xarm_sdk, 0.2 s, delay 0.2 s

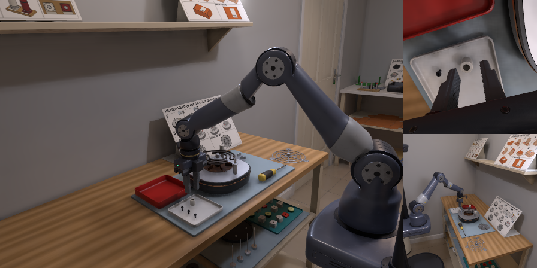R 563 196 75, 1 0 -100, -2 -100 0, 30. Base. Camera -108 803 571, 67 -67 -31, -72 -69 -5
arm.set_servo_cartesian([563.1, 195.7, 75.1, -179.8, -0.6, -1.2])
arm.set_gripper_position(230)
base.move(0.0, 0.0, 0.0)

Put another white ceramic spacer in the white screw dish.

arm.set_servo_cartesian([601.5, 148.9, 134.1, -179.8, -0.5, -1.0])
base.move(0.0, 0.1, 0.0)
